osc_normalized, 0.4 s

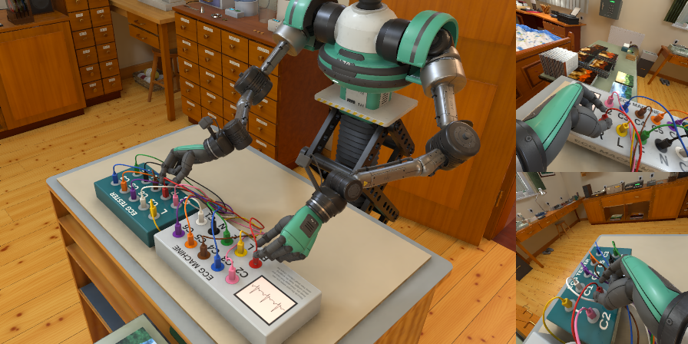R 691 -117 926, 75 3 -66, 2 -100 -2, 10, tips 15 29 125, 15 65 125, 7 44 71, -10 42 63, -22 39 59. L 708 236 938, 40 -62 -68, -85 -53 -2, 8, tips 19 -31 124, 16 -62 126, 6 -45 64, -10 -42 57, -22 -41 51. Camera 1235 738 1613, -60 -58 -55, -70 71 2

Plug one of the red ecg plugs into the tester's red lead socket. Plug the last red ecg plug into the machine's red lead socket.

[-0.001, 0.006, 0.010, 0.000, 0.000, 0.000, 0.78, 0.000, 0.000, 0.000, 0.000, 0.000, 0.000, -0.006, 0.001, 0.014, 0.000, -0.007, 0.013, 0.000, 0.000, 0.000, -0.002, -0.002, 0.006, 0.000, 0.000, 0.000, 0.81, -0.014, -0.003, 0.000, 0.000, 0.000, 0.000, 0.000, 0.015, 0.043, 0.000, 0.002, 0.024, 0.005, 0.008, 0.036]
